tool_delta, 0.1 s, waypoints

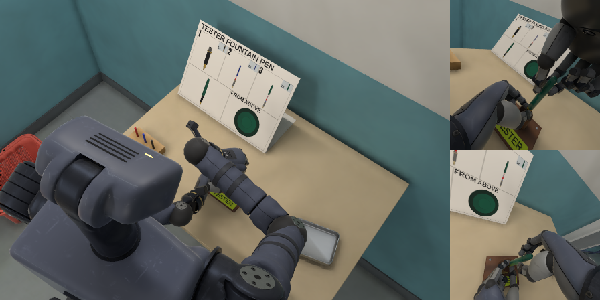R 16 1133 635, -1 100 1, 93 1 37, 14, tips 15 32 124, 24 60 125, 7 64 126, -10 40 66, -21 39 59. L 11 1209 634, 84 50 23, 26 0 -97, 0, tips 15 -38 123, 16 -57 125, 7 -45 63, -10 -43 56, -22 -42 51. Base. Camera 1274, 0 85 53, 100 0 0

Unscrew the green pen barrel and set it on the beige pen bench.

R499500500499499505496t500502501i500498500m500500500r500500500l500500499 L501502500501500500500t508466482i508536479m500500500r500500500l500500500 B500500500
